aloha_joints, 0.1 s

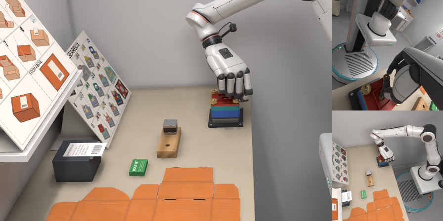R joints 33 26 92 -30 124 156, 436 -204 885, -3 4 -100, -59 80 4, 8, tips 24 45 154, 25 86 157, 9 63 91, -14 60 81, -32 59 74. Torso joints 405. Base. Camera 423 1433 1677, 13 -89 -44, -99 -10 -9
[0.568, 0.446, 1.612, -0.518, 2.156, 2.718, 0.06, 0.024, 0.045, 0.154, 0.025, 0.086, 0.157, 0.009, 0.063, 0.091, -0.014, 0.060, 0.081, -0.032, 0.059, 0.074, 0.405, 0.000, 0.000, 0.000]

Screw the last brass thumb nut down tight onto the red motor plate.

[0.447, 0.442, 1.611, -0.779, 2.211, 2.365, 0.08, 0.024, 0.043, 0.154, 0.025, 0.088, 0.157, 0.009, 0.063, 0.091, -0.014, 0.060, 0.080, -0.031, 0.059, 0.074, 0.405, 0.000, 0.000, 0.000]
